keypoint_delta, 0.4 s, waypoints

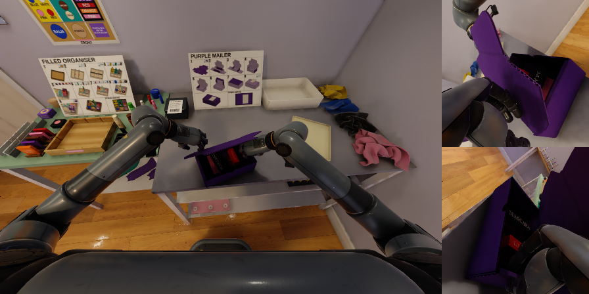R 122 530 360, 0 94 34, -100 0 0, 4, tips 12 31 124, 24 48 121, 6 56 124, -14 62 121. L -110 480 364, -1 95 30, -100 0 -4, 32, tips 17 -22 124, 25 -68 124, 6 -72 124, -15 -72 121. Base. Head 0 53. Camera 591, 0 79 61, 100 0 0

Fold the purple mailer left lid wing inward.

R498499503498500496507500497t515542478i500495498m500486492r501489496 L509516496493496513514497504i502479502m500501500r500500500 B500500500
